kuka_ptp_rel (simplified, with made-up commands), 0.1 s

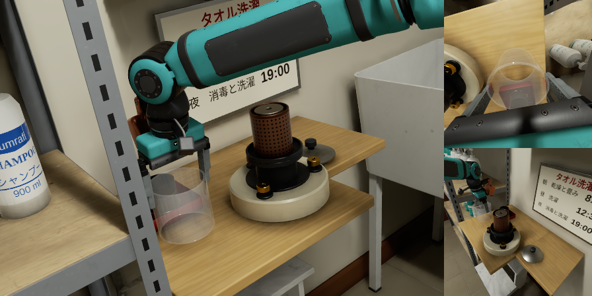R joints -25 10 94 -5 68 30, 727 292 124, 15 -1 -99, 7 100 0, 108. Camera 59 667 518, 74 -54 -40, -64 -75 -16

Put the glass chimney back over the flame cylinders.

PTP_REL {A1 0.93, A2 -0.70, A3 -1.13, A4 0.18, A5 1.76, A6 -1.11}
GRIP(96.5)
